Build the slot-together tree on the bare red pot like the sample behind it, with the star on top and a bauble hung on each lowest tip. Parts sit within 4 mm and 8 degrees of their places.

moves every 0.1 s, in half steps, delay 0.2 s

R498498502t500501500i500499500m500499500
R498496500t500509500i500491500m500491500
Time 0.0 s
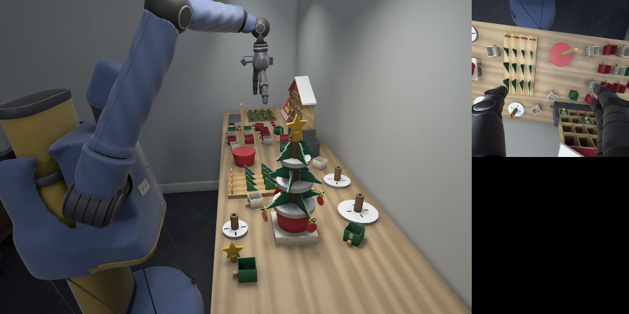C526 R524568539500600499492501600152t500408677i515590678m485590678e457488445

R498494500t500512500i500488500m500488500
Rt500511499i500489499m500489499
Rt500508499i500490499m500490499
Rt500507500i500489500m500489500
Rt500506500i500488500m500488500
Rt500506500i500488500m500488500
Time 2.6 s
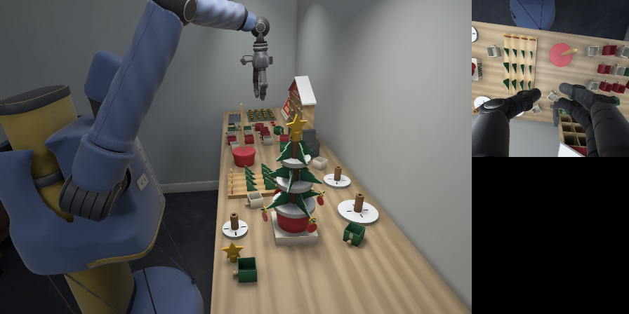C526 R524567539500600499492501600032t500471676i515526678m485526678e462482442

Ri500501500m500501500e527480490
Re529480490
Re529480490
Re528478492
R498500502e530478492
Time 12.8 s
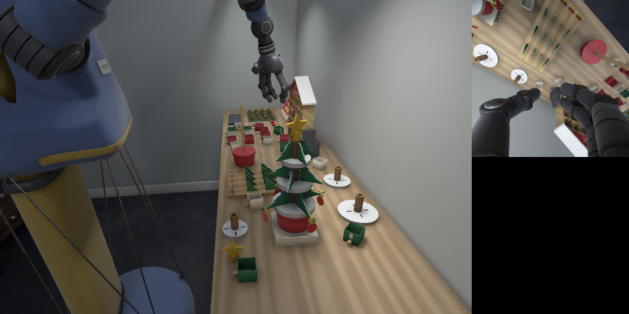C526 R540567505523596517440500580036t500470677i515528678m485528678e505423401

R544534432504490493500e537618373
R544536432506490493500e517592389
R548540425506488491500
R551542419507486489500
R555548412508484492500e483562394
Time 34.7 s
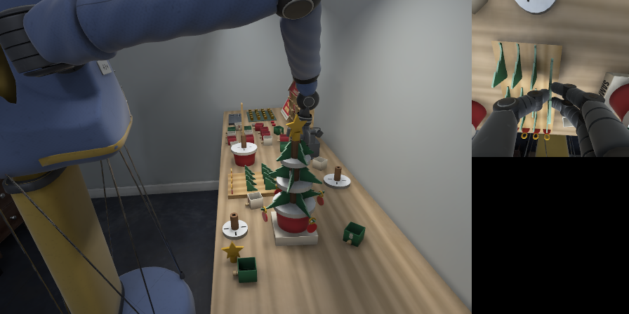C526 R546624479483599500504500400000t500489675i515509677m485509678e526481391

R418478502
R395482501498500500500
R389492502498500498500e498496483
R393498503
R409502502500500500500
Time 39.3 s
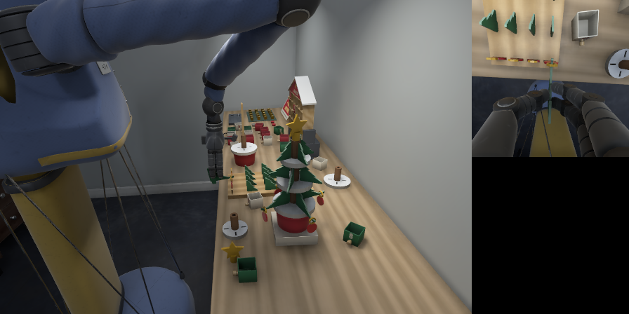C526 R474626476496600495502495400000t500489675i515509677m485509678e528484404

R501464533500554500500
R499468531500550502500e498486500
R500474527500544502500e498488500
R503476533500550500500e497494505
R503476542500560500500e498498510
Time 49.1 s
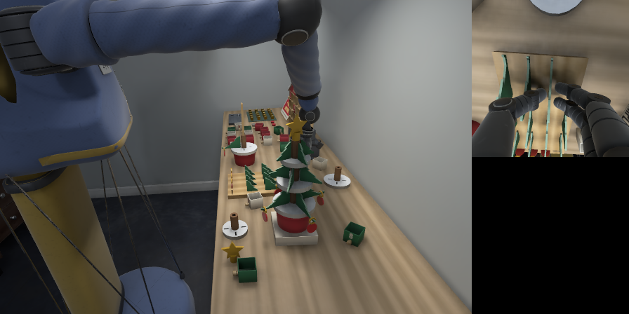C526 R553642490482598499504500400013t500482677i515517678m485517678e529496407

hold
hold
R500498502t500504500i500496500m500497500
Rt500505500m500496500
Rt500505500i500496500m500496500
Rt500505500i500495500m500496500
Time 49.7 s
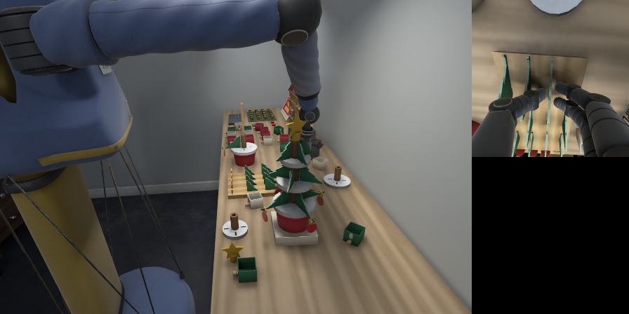C526 R553642490482598500504500400010t500483677i515516678m485516678e529496407

Rt500505500m500496500
R500496500t500505500i500495500m500496500
R500488500t500504498i500498499m500498499
R498478502t500511494i500492496m500492496
R498466502t500518490i500486493m500486493
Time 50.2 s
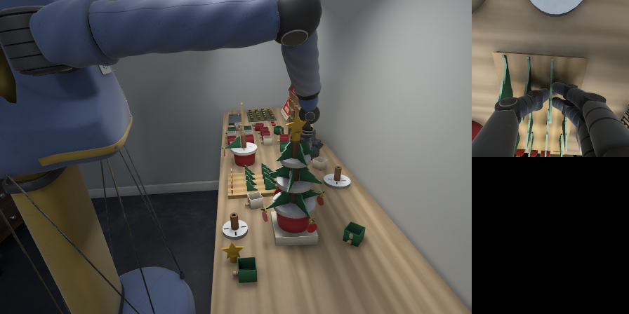C526 R553642490482598500504500400001t500489678i515512679m485512678e529495407

R498458502t500520489i500484492m500485493
R496456501i500484493
R494458501t500519490
R480458500498500498500
R464458496497500495500
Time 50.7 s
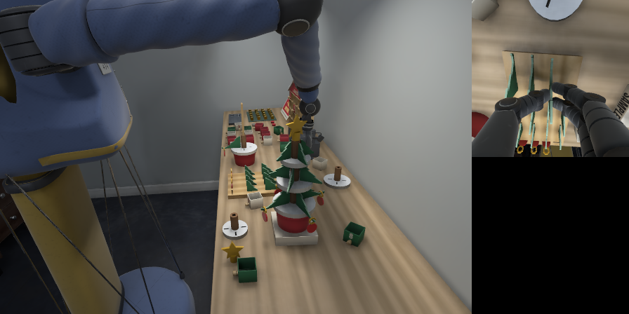C526 R553632490482598500504500400000t500490676i515511677m485511677e529489404

R456458496497500495500
R454460496499498496500
R452470495499498496500
R448474496499500496500e495480485
R427478496497500495500e496484489
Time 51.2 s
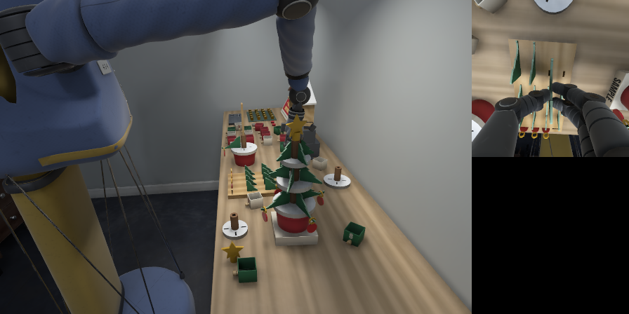C526 R543622488487599498504499400000t500490676i515511677m485511677e527481398

R404482497e497490485
R390490498498500498500e498498489
R387500499e501506496
R403504501e502508498
R422506501
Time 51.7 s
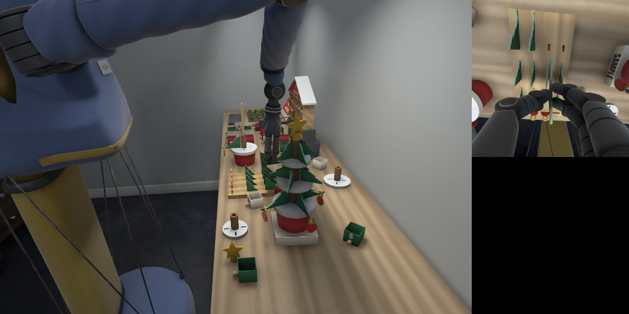C526 R519618486491600497504498400000t500490676i515511677m485511677e526478395

R430508503
R432508503
R416512502500500502500
R397518501e505526522
R393522503e507526534
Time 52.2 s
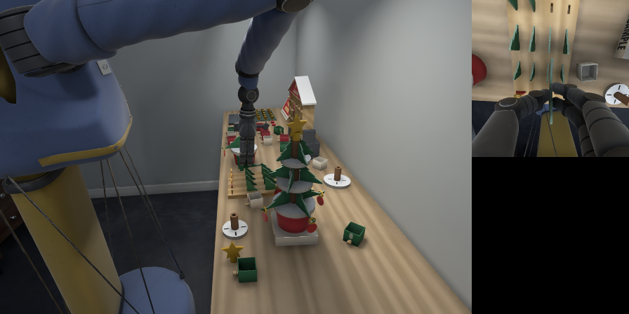C526 R499621486491600497504497400000t500490676i515511677m485511677e527482398

R401524504500500500500
R423522503498500498500
R446522502498500498500
R458524503499500496500
R458530503499500494500
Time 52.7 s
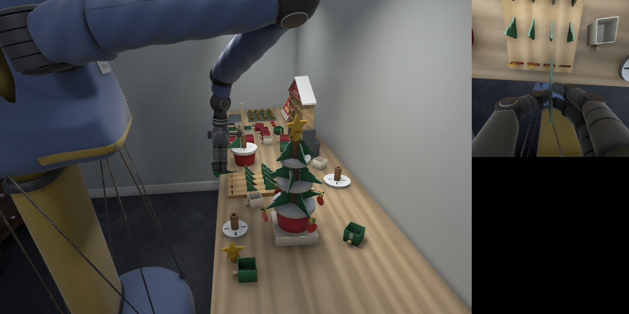C526 R474627486492600496504497400000t500490676i515511677m485511677e529489410

R469530503499500496500
R479530503498500498500
R491530502498500498500e500520516
R496526501e500520508
R498516502e500516498
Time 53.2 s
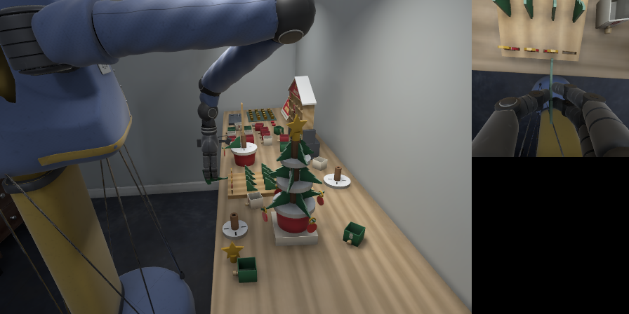C526 R466636486496600496504496400000t500490676i515511677m485511677e529497419

hold
hold
hold
hold
R504498501498502500500
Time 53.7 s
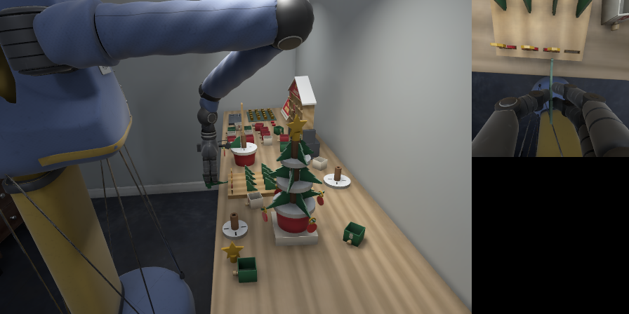C526 R466639487496600495504495400000t500490676i515511677m485511677e529499419

R512498503496504499500
R516496504
R514496503
R514496501
R514496501
R512496503
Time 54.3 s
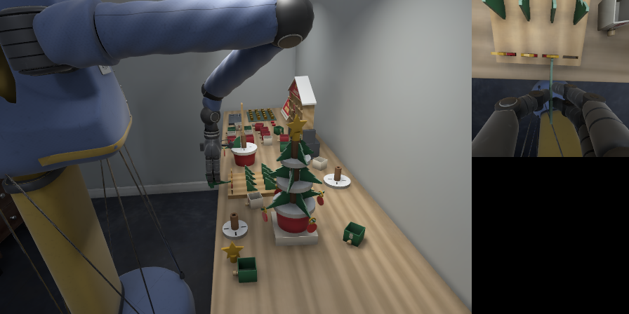C526 R470639487496600494502494400000t500490676i515511677m485511677e529498418

R508496502
R504494501
R502494502
R500492502
R498488502
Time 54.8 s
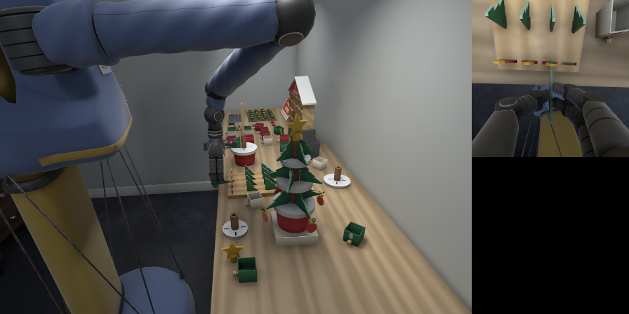C526 R473638487496600494502494400000t500490676i515511677m485511677e529497417

R498484502
R498480502
R498470502
R498460502
R498458502
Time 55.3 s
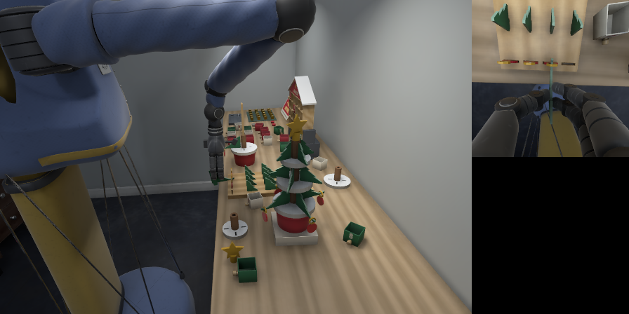C526 R473634487496600494502494400000t500490676i515511677m485511677e529493416

R499460504498502500500e497468497
R504462511498514500500e496470499
R510462521500524500500t500518491i500484493m500484493e498472491
R514462528500532500500
R516466530500538500500
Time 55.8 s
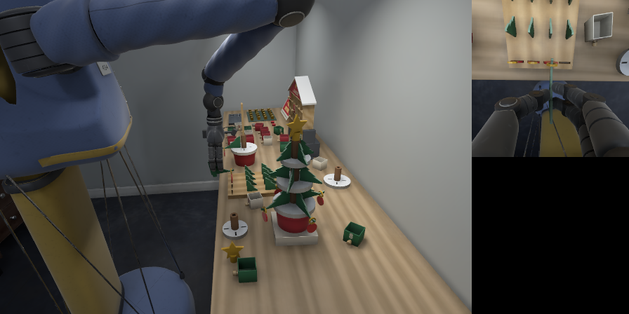C526 R474624488496600494495493400000t500490676i515511677m485511677e528484416

R514472530500536500500
R516474530500532500500
R522474540500540500500
R531472554500552500500
R537474566500558500500e498498518
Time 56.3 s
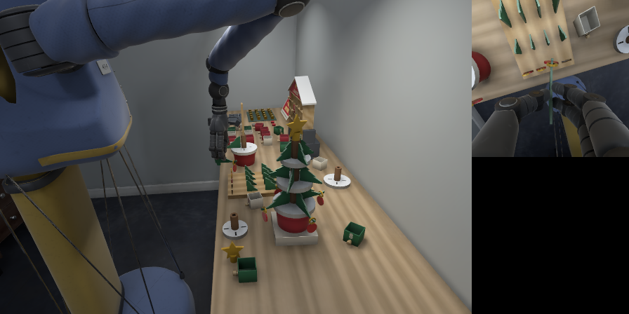C526 R479616497495600495463493407000t500490676i515511677m485511677e528481416

R540480570500558500500e499500524
R533486561500548500500
R528492549500538500500
R525496545500534498500
R528496549500538498500
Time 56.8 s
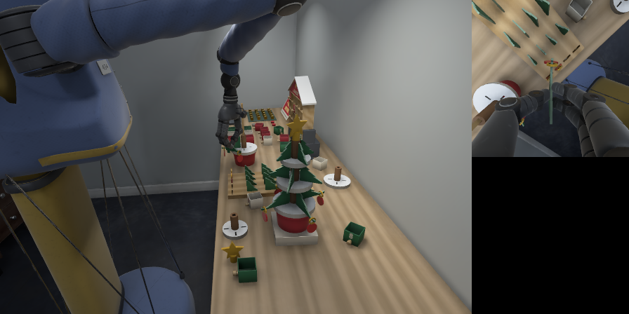C526 R489611513492600498423493437000t500490676i515511677m485511677e527482422

R535498561500546500500
R538502568502552500500
R530506558500546498500
R521510544500538498500e498518526
R513512532500530498500e500520516
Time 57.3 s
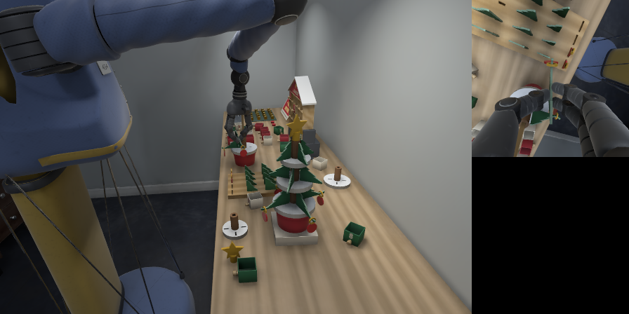C526 R498611529492600501404493474000t500490676i515511677m485511677e527487430

R508514526502524498500e499524514
R507520522502518498500
R504524517500514500500
R501524515
R497524512500502498500
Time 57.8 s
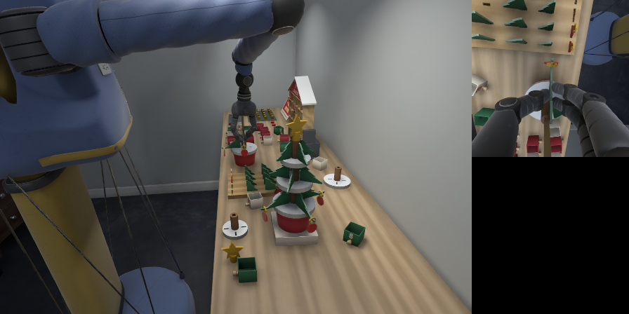C526 R502616537493600503400493498000t500490676i515511677m485511677e527493435

R497514505
R498502502
hold
hold
hold
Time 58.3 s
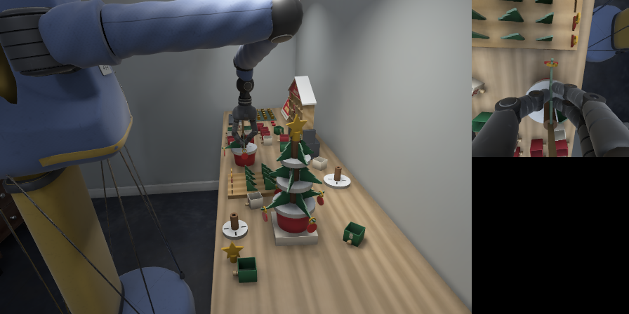C526 R502620538494600503400494500000t500490676i515511677m485511677e527495436

hold
R497502503506500499500
R497504503510500500500
R497506503512500501500
R497504503514500501500
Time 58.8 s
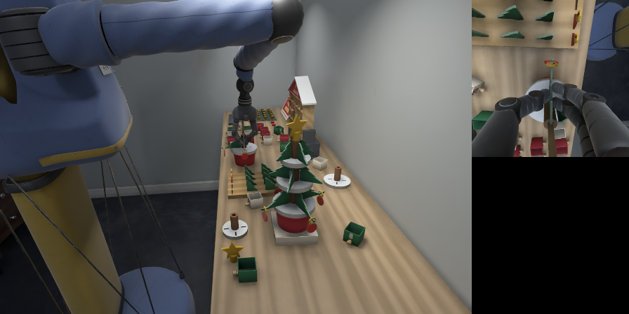C526 R502621539494600507400494499000t500490676i515511677m485511677e527497433

R497506503510500500500
R497508503506500499500
R497508503
R498508502
R498508502
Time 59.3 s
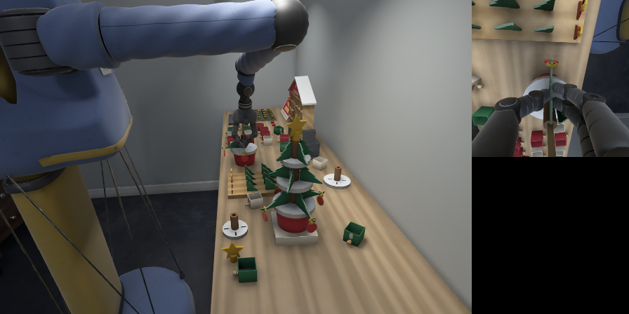C526 R502623540493599515400493499000t500490676i515511677m485511677e528501427

R498508502
R498508500
R498506500
R498502502
hold
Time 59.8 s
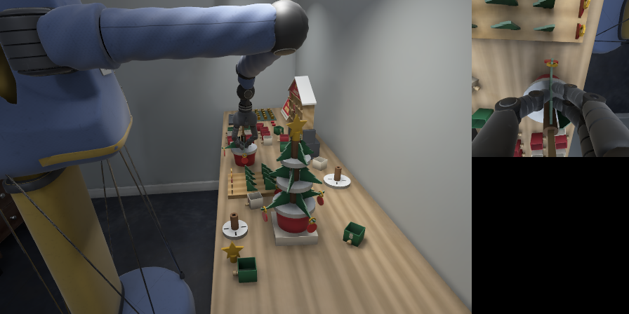C526 R502626540493599515400493499000t500490676i515511677m485511677e528503427

hold
Rt500513494i500487495m500488495
Rt500505498i500496498m500496498
Rt500499500i500501500m500501500
R498496502t500498500i500502500m500502500
R496480499t500497500i500503500m500503500
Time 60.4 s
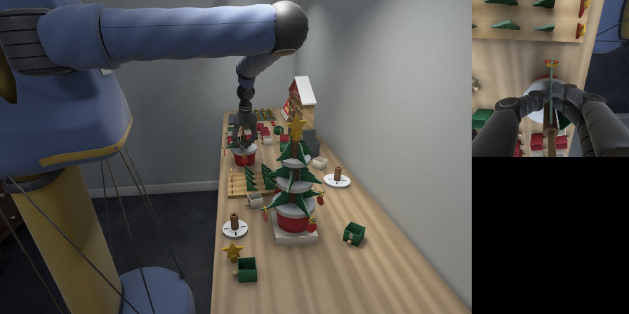C526 R502626540493599515400493499000t500489676i515511678m485512677e528503428

R497462495t500496500i500504500m500504500
R497450493t500494500i500504500m500505500e500464490
R499448494498498500500m500502500
R502456492500494500500
R508466490500490500500
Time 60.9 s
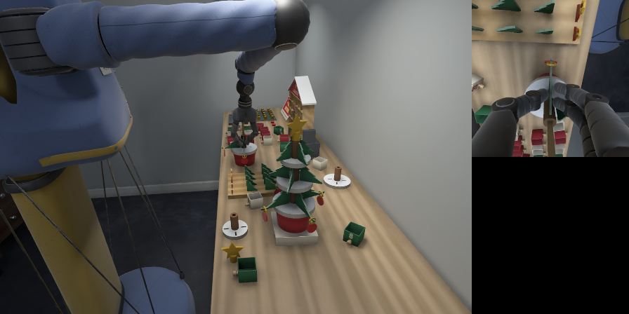C526 R502618538493599515400493499010t500483676i515516678m485517677e528496426

R520472484500480500500
R527476479500470498500
R530484476500468498500m500501500
R530490474500466498500m500501501
R547498463500454498500
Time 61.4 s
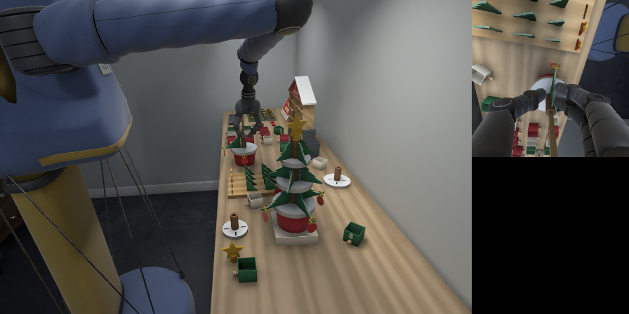C526 R507610534492599514402494481013t500481676i515517678m485517677e528489420

R562506452500444498500e498474471
R567512449502442498500
R565516449502444498500
R550514460500456498500
R542514466500464498500
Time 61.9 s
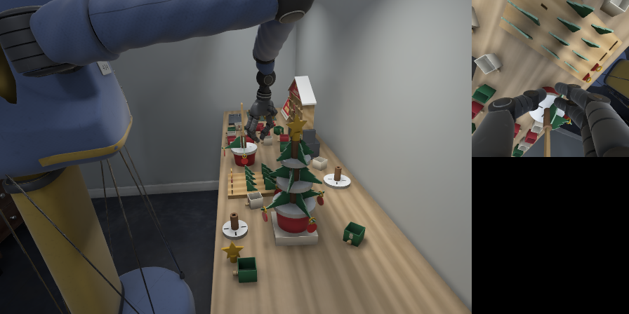C526 R523612522486599510422496438013t500481676i515517678m485518678e528484412

R549518464501458496500
R560524454502448498500
R564528451502442498500e498488508
R564532453502440498500
R549530466502452498500
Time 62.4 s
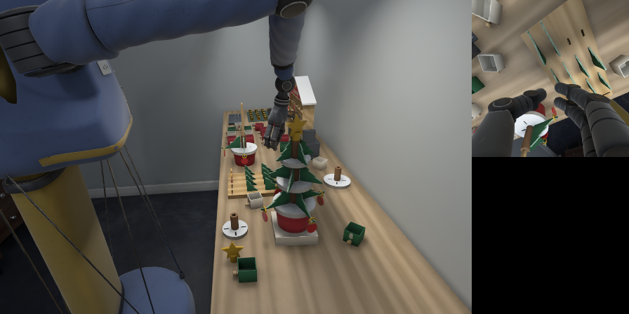C526 R538618510483598506456498410013t500481676i515517678m485518678e528481411

R532526478500464498500
R526528483500468498500
R524532485500470498500e504528519
R517534489500478498500e506546508
R510534494500486500500e505542505
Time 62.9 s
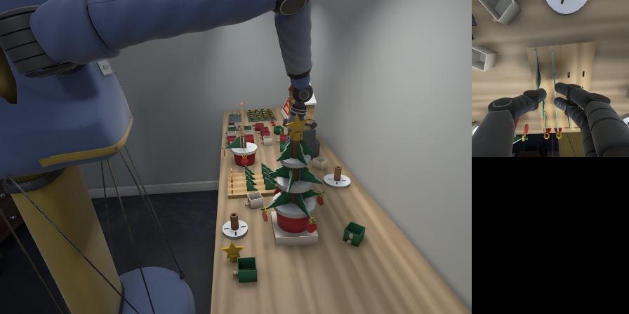C526 R550627502482598500495500400013t500481676i515517678m485518678e528483416

R503540497500494500500
R498546502
R495542503
R496536501
R500518500
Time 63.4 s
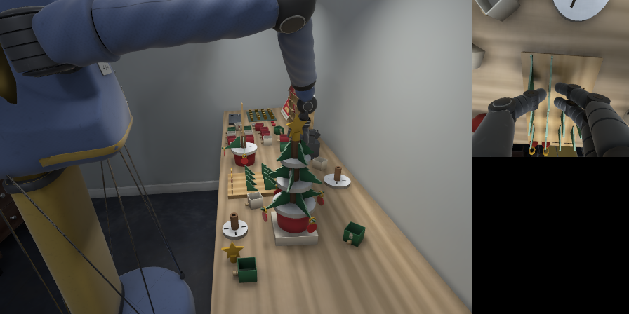C526 R552638501482598499504500400013t500481676i515517678m485518678e529492418

hold
hold
hold
hold
Rt500504500i500496500m500494500
